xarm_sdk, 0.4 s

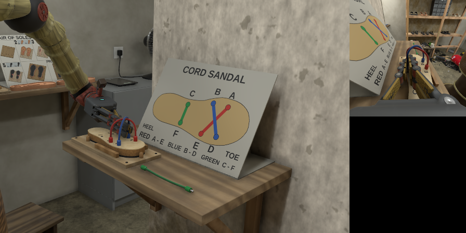R 635 147 67, -4 -97 -25, -100 3 6, 4. Camera -31 -711 407, 69 67 -26, 71 -71 4
arm.set_servo_cartesian([634.5, 147.4, 66.7, 166.2, -74.9, -78.2])
arm.set_gripper_position(29)

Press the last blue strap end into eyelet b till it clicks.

arm.set_servo_cartesian([637.2, 147.1, 66.4, 165.8, -74.9, -77.9])
arm.set_gripper_position(125)
